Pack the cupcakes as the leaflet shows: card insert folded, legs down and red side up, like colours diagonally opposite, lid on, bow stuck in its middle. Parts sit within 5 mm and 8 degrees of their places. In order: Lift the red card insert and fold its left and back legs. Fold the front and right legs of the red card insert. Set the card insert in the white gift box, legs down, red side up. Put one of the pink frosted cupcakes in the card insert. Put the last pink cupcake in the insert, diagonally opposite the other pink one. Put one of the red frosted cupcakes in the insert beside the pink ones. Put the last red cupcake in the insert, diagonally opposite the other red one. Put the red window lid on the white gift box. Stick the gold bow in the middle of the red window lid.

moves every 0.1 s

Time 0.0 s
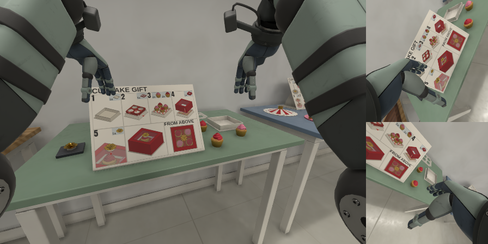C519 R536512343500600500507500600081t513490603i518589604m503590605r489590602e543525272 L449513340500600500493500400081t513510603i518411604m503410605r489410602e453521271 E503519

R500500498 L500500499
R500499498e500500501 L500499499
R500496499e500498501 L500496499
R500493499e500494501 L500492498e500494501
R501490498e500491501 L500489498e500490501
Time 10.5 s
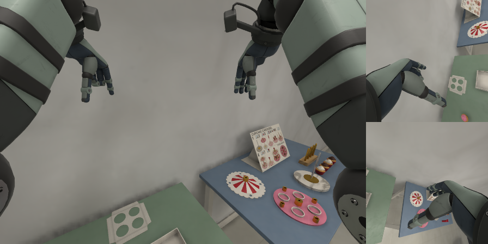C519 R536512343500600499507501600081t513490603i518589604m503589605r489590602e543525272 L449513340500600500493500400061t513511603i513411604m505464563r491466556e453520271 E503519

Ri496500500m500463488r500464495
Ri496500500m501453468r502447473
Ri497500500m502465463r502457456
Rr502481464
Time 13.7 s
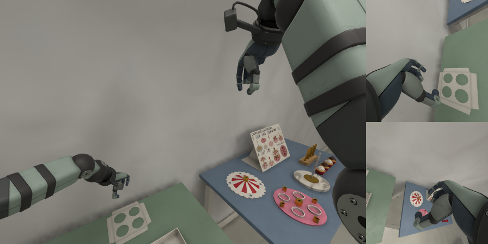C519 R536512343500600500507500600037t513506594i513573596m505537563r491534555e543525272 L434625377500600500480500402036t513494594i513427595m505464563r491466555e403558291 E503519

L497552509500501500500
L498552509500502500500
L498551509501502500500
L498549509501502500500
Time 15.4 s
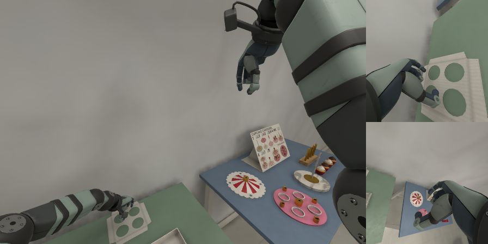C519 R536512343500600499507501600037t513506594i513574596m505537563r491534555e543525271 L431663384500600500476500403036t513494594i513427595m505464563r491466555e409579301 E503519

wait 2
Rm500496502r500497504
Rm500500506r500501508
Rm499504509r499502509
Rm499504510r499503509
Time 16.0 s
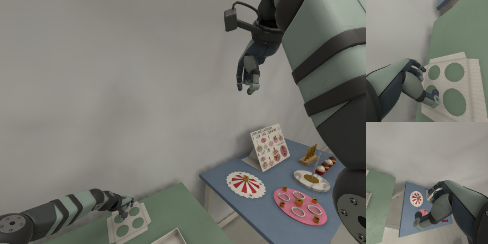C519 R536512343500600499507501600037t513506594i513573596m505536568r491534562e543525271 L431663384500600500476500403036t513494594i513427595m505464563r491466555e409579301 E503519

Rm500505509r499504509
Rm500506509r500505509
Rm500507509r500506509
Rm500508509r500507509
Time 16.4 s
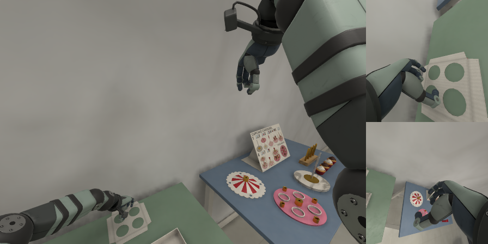C519 R536512343500600499507501600040t513506594i513574596m504543580r490539574e543525271 L431663384500600500476500403036t513494594i513427595m505464563r491466555e409579301 E503519

Rm500509508r500508508
Ri499499500m500510508r500509508
Rm500511507r499510507
Rm500512506r499511506
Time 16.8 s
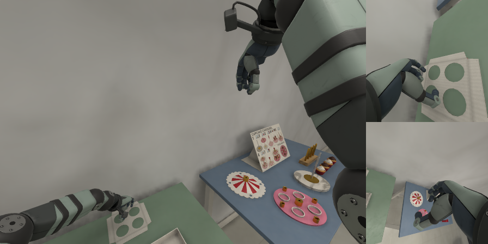C519 R536512343500600499507501600046t513506594i513574595m504554591r490549585e543525271 L431663384500600500476500403036t513494594i513427595m505464563r491466555e409579301 E503519

Rm500513505r499511506
Rm500513504r499512505
Rm500514503r500513504 L501503499
Rm500514502r500513503 L500509499
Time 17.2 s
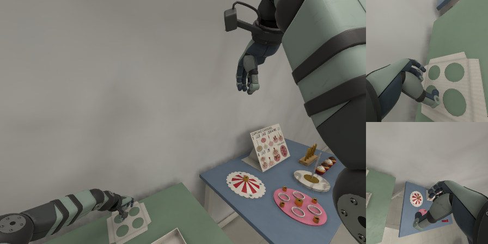C519 R536512343500600499507500600054t513505594i513574596m503569596r489564592e543525272 L431663384500600500476500403036t513494594i513427595m505464563r491466555e409579301 E503519

Rm501515501r499514502 L499518499501500500500
Rm501515500r499514500 L499527500e505524504
Rm501514499r499514499 L500528500
Rm500511500r499511500 L500523499500500499500
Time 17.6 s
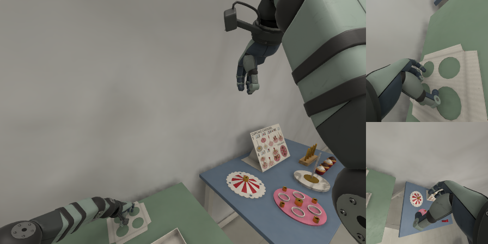C519 R536512343500600500507500600063t513505594i513573596m504588597r488582593e543525272 L430674385500600500476500403036t513494594i513427595m505464563r491466555e411587303 E503519

Rm500508500r500507500 L501515499
Rm500506501r500506501 L501507498
Rm500506500r500505501 L501503498
Rm500506500r500505501
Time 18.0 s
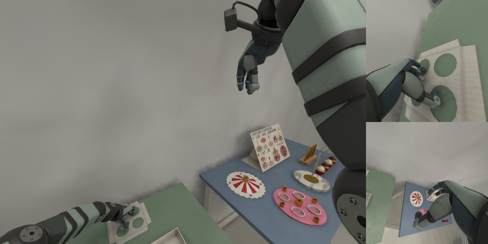C519 R536512343500600500507500600067t513505594i512573596m504598598r488592594e543526272 L430678385501600501476501403036t512494594i513427595m505464563r491466555e412590304 E503519

Rm500506500r500505500
Rm500505500r499505500
Rm500505500r499505500 Li499501500
Rm500505500r499505499 L501504498t500497497i500504496
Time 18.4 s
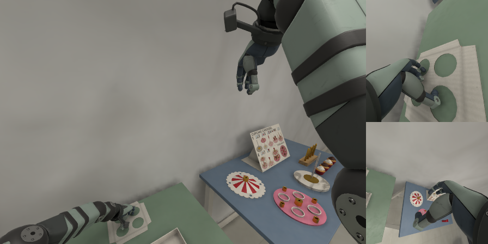C519 R536512343500600500507500600071t513505594i512573596m504605598r487598594e543526272 L430678385501600501476501403036t512494594i513427595m505464563r491466555e412590304 E503519

Rm500505499r500505499 L501505498t501493497i501507497
Rm500505499r500505499 Li501505497
Rm500505499r500505499 Li500504499
Rm500505499r500505499 L500502498t501495500i500505500
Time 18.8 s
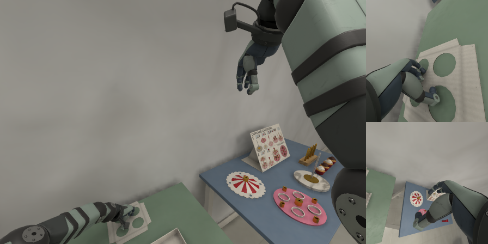C519 R536512343500600499507501600074t513505594i512573596m504612597r487605593e543526272 L430679385501600500476501403027t513488591i513434591m505464563r491466555e412590304 E503519

Rm500505498r500505498 Lt500498500i500501500
Rm500505498r500505498 Lt500495499i500503499m500500498r500500499
Rm500505497r499505498 Lt501492499i501506499m500500497r500500497
Rm500505497r499504498 Li501507499
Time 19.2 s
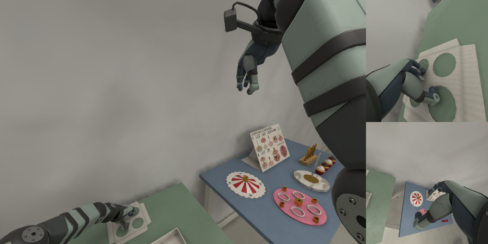C519 R536512343500600500507500600078t513505594i512573596m504618594r487612590e543526272 L430679385501600501476501403026t513487590i513434591m505463561r491466554e412591304 E503519

Rm500505497r499505497 Lm500500497 E502508
Rr500504497 Lr500500498 E509532
Lm500500497r500500498 E519565
E528595
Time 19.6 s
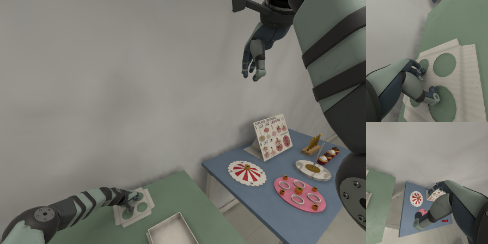C526 R540510342500600500510500600080t513505594i512573596m504623591r486616587e545523271 L435676387501600501472501404026t513487591i513434591m505463558r491466551e414588307 E505525

Lm500500497r500500498 E532610
E531605
E524581
Lm500499498r500499498
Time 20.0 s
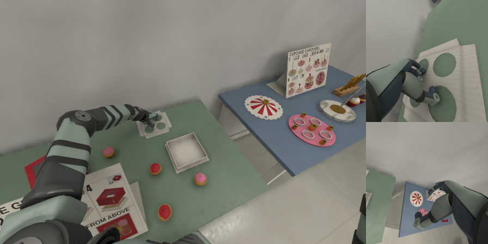C551 R554502339500600499522500597080t513505594i512573596m504623591r486617587e549515268 L456668398501600501460501408026t513487591i513434591m505463555r491466550e425580320 E513551

hold
hold
hold
Lm500500499r500499499
hold
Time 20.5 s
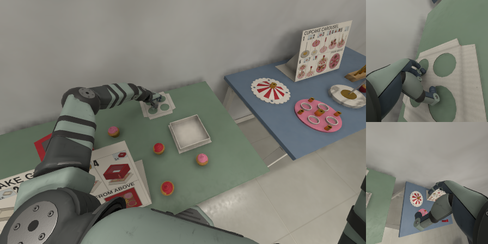C555 R556501339500600499525500597080t513505594i512573596m504623591r486617587e550514268 L460667399501600501458501409026t513487591i513434591m505462553r491464547e427579323 E514555

hold
L500500499
L500498499
L501493499
L501487498
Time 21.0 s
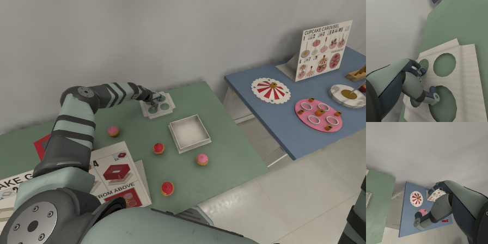C555 R556501338500600499525501597080t513505594i512573596m504623591r486617587e550514267 L460666399501600500458501409026t513487591i513434592m505462552r491464547e426578322 E514555

L501480497501501500500
L502476495501503500500
L506476492500508500500
L508479490500513500500
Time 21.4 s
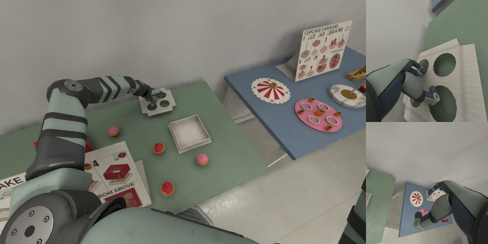C555 R556501338500600499525500597080t513505594i512573596m504623591r486617587e550514267 L461656397501600501451501413026t513487591i513434592m505462552r491464547e423572321 E514555

L511483488500516500500
L513487486500518500500
L513489484500519500500
R501502498 L513489483500520500500
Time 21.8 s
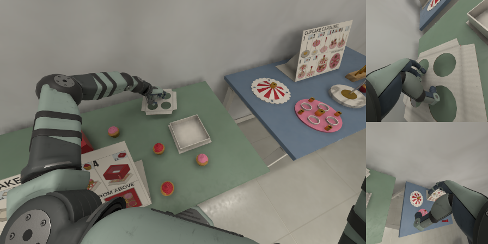C555 R556501338500600499525501597080t513505594i512573596m504623591r486617587e550514267 L467651391501600501429502429026t513487591i513434592m505462552r491464547e421567320 E514555

R500508498500499501500 L514489484500519500500
R498516499500498501500e488487479 L514491484500519501500
R496529500501496502500e491487476 L514490484500519500500
R495542503501495502500 L514491483500519500500
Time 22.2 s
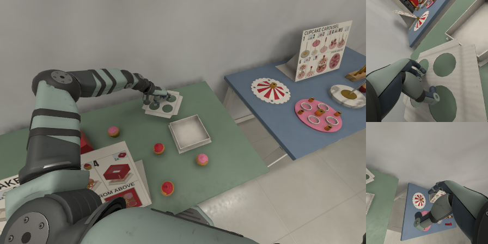C555 R554510340497600500520501598080t513505594i512573596m504623591r486617587e547509259 L472647385501600501412501453026t513487591i513434592m505462552r491464547e422563320 E514555

R495550503499495502500 L515492483500519500500
R495553503499494502500 L516493484500519500500
R494553504500493503500 L515493484500519501500e508500503
R493553504500493503500 L515493484500519501500e510498503
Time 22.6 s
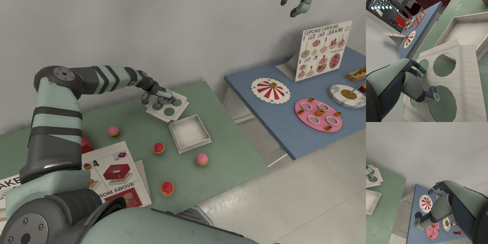C555 R551533342494600499511502599080t513505594i512573596m504623591r486617587e558505250 L478644378501600501402501480026t513487591i513434592m505462552r491464547e424561320 E514555

R492553504500494503500 L515494483500519500500e512496503
R491553504500494503500 L514494483500519500500e513496503
R492553504500493503500 L514496482500519500500
R492553504500493503500 L515496483500519500500
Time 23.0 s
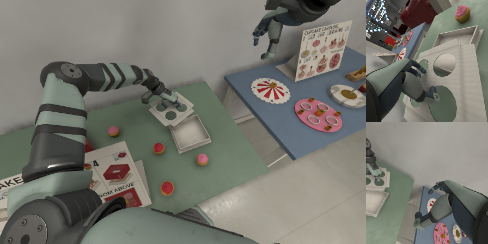C555 R547556344490599498501503600080t513505594i512573596m504623591r486617587e572509251 L485643371501600501400501509026t513487591i513434592m505462552r491464547e429559321 E514555

R493552505500494503500 L515496483500519500500t499493499i501507498
R493552505500494503500 L514497483500519500500
R492553505500494503500 L515498483500519500500
R492553505500493503500 L515499483500519500500
